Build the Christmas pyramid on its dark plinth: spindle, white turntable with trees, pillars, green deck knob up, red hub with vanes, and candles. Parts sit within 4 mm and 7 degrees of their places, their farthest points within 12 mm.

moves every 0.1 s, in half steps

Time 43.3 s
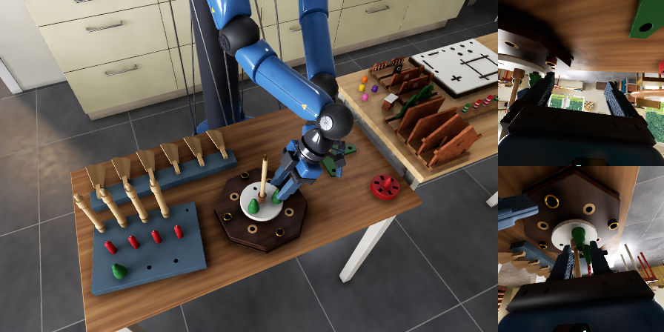C552 R516667362454588486529500404034e494605432 L545676378495564423600500493094e545600494

R501452452498506507500
R482456434497506508500
R454466426498502510500
R429478427498494510500
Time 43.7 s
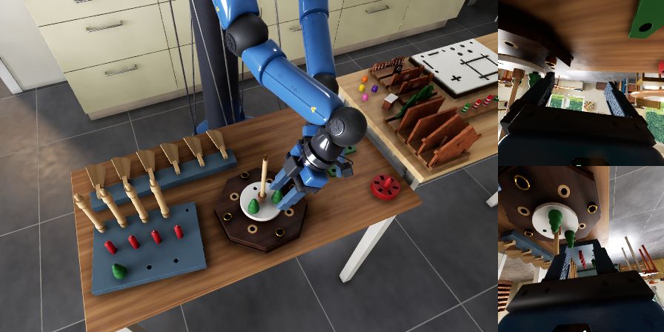C552 R512658349448584486525500403044e498599422 L545676378495564423600500493094e545600494

R412494439497488508500
R406508449497484508500
R401518459498482507500
R399522463497480505500
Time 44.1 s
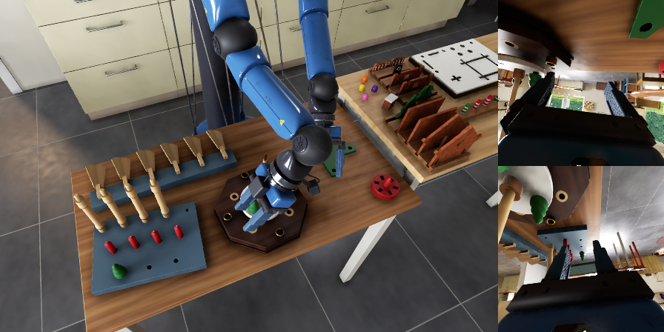C552 R492659337445581479535500406044e490601420 L545676378495564423600500493094e545600494

R397524467497478505500
R398524472498478504500
R398522474497480503500
R397522476497480503500
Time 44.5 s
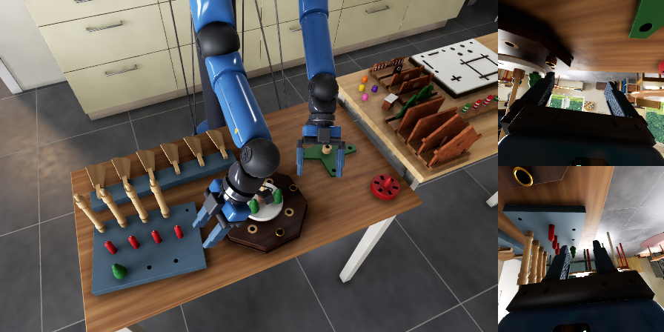C552 R469664330447579470550500413044e480605424 L545676378495564423600500493094e545600494

R397522479497480503500
R398522480497480503500
R398522483497480503500
R399520484498480501500
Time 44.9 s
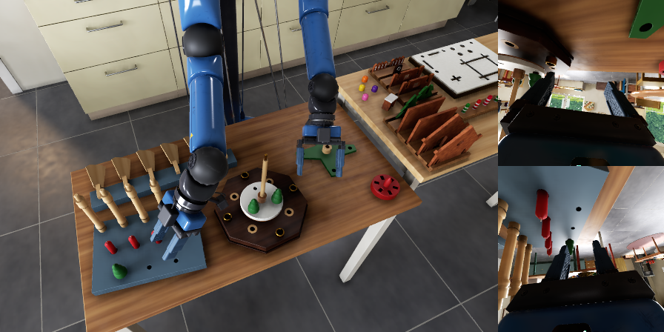C552 R446669325451578461562500422044e471606426 L545676378495564423600500493094e545600494

R406518486498482501500
R416516488498484501500
R435512493498488501500
R458506494498492501500
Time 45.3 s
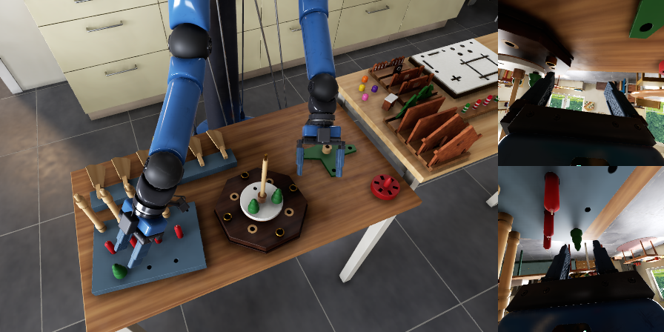C552 R427673322455577454571500430044e464606425 L545676378495564423600500493094e545600494

R479502497
R494500500500498500500
hold
hold
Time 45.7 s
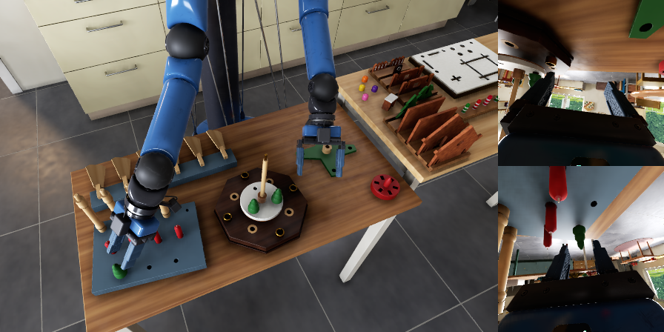C552 R425673322456577453573500432044e463606425 L545676378495564423600500493094e545600494

R492510494
R485524486
R481528482
R480530480
